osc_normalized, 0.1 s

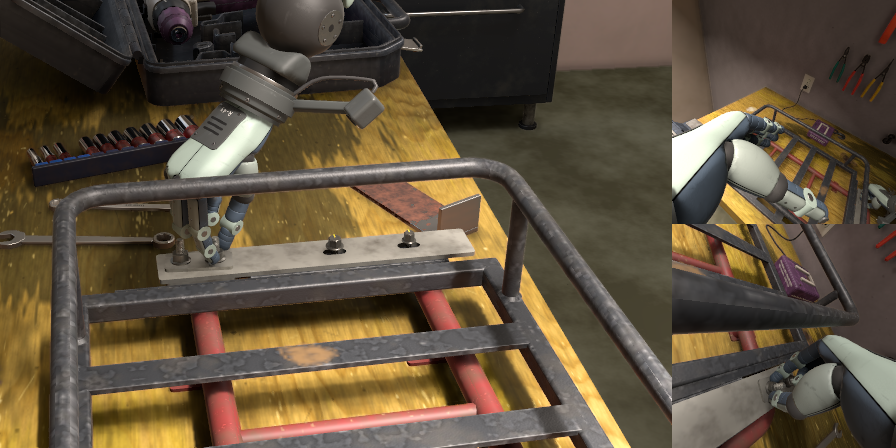R 672 -194 987, 0 1 -100, 99 12 0, 0, tips 6 29 103, 16 47 106, 6 37 60, -8 33 52. L 516 160 1352, 33 -78 -53, -86 -48 17, 81, tips 13 10 103, 18 -89 104, 3 -89 105, -11 -90 102. Camera 1046 505 1470, -50 -71 -50, -83 56 2

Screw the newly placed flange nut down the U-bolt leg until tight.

[0.000, 0.000, 0.000, 0.000, 0.000, 0.000, 1.00, -0.001, -0.053, 0.013, -0.011, 0.055, 0.012, 0.000, 0.000, 0.000, 0.000, 0.000, 0.000, 0.000, 0.000, 0.000, 0.000, 0.000, 0.000, -1.00, 0.000, 0.000, 0.000, 0.000, 0.000, 0.000, 0.000, 0.000, 0.000, 0.000, 0.000, 0.000]
